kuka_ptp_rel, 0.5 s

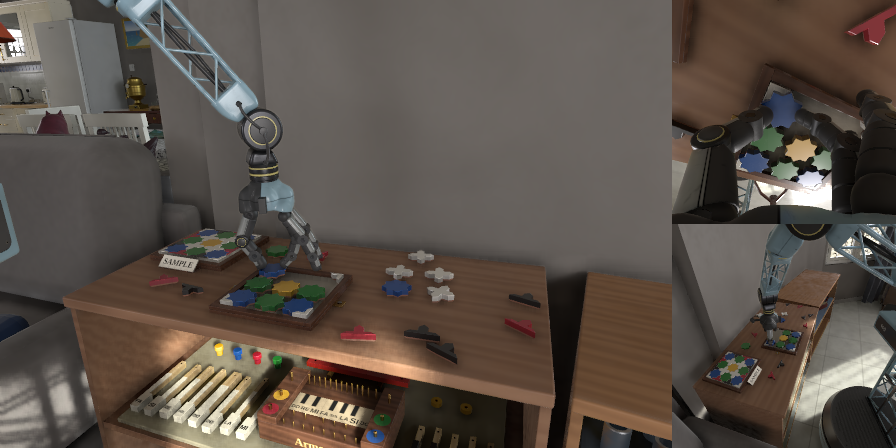R joints -1 58 -38 104 56 38 17, 636 -303 49, 0 -2 -100, 4 -100 2, 27, tips 0 -26 176, 30 96 176, 0 24 178, -30 95 177. Torso joints 511. Base. Camera -278 -477 422, 95 4 -31, 3 -100 -4

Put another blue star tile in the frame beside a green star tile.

PTP_REL {A1 0.30, A2 0.50, A3 0.50, A4 -0.20, A5 0.34, A6 -0.44, A7 -0.20}
GRIP(11.7)
